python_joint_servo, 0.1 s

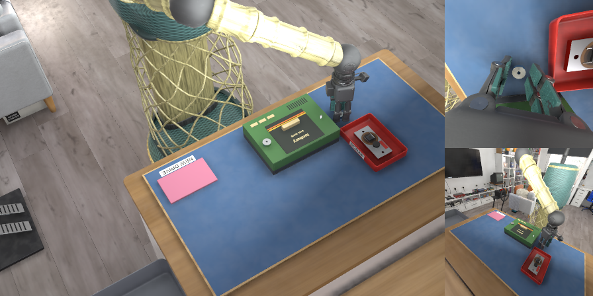R joints 112 -1 50 84 -58 -56 4, 750 181 37, 0 0 -100, 89 -45 0, 38. Torso joints 678. Camera 1656 -652 1429, -56 25 -79, 51 85 -9
arm.servo_j([1.953, -0.018, 0.877, 1.460, -1.014, -0.986, 0.065])
arm.gripper.move(0.038)
torso.move(0.678)

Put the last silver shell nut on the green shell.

arm.servo_j([1.950, -0.020, 0.874, 1.459, -1.015, -0.981, 0.067])
